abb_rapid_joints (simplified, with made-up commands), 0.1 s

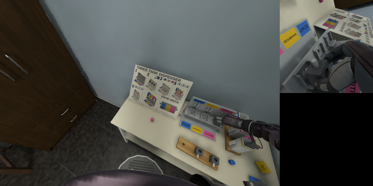R joints -2 76 -26 76 -42 38 49, 417 -460 144, 49 -18 -85, 33 95 -1, 30, tips 13 18 104, 20 61 105, 5 61 105, -8 35 47, -18 35 43. Torso joints 796. Base. Head 7 52. Camera 124 5 730, 61 7 -79, 12 -99 0
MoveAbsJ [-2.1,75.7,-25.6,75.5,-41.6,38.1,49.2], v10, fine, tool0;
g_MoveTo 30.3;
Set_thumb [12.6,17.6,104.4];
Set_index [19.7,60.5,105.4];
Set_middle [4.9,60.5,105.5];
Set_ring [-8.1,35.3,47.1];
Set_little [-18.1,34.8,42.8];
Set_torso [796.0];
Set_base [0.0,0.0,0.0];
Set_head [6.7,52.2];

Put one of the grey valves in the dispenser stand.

MoveAbsJ [-1.9,75.4,-25.6,75.3,-41.6,37.9,49.1], v20, fine, tool0;
g_MoveTo 15.3;
Set_thumb [14.3,43.7,96.4];
Set_index [18.5,46.9,102.1];
Set_middle [4.5,46.9,100.9];
Set_ring [-8.2,34.6,47.7];
Set_little [-17.9,34.8,42.8];
